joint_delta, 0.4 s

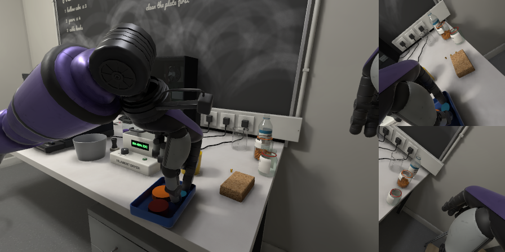R joints 42 29 -11 110 29 -103 19, 806 -434 943, 0 0 -100, 100 0 0, 168, tips 26 -18 216, 37 182 218, 7 183 219, -22 184 213, -49 181 180. L joints 46 5 -65 109 5 -110 71, 637 -60 772, 0 0 -100, -99 -10 0, 10, tips 27 -58 218, 27 -108 219, 11 -79 109, -17 -75 98, -39 -73 89. Torso joints 416. Camera 270 -289 1045, 84 48 -24, 51 -86 4

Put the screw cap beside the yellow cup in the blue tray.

L500500500500500500500504t500503500i500497500m500500500r500500500l501501501
